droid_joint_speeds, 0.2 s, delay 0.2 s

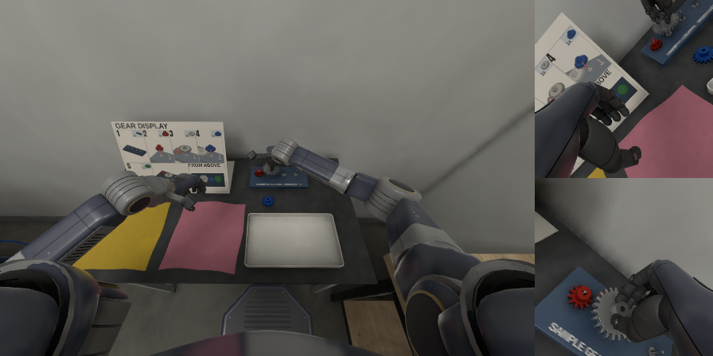R joints 16 61 -81 69 31 -59 54, 618 -15 83, 3 5 -100, 99 13 4, 14, tips 15 32 124, 21 60 126, 3 60 125, -12 54 122, -28 56 109. L joints 84 65 -96 127 48 -68 30, 403 230 164, 0 0 -100, -97 25 0, 46, tips 15 -16 124, 21 -77 125, 4 -77 125, -12 -78 122, -28 -80 109. Torso joints 635. Base. Head 0 53. Camera 108 1 668, 60 0 -80, 0 -100 0

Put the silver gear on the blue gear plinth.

[-0.02, -0.07, -0.02, -0.08, -0.05, 0.09, 0.00, 1.00, 0.000, 0.000, 0.000, 0.000, 0.000, 0.000, 0.000, 0.000, 0.000, 0.000, 0.000, 0.000, 0.000, 0.000, 0.000, 0.00, 0.00, 0.00, 0.00, 0.00, 0.00, 0.00, 0.52, 0.000, 0.000, 0.000, 0.000, 0.000, 0.000, 0.000, 0.000, 0.000, 0.000, 0.000, 0.000, 0.000, 0.000, 0.000, 0.000, 0.000, 0.000, 0.00, 0.00, 0.00]
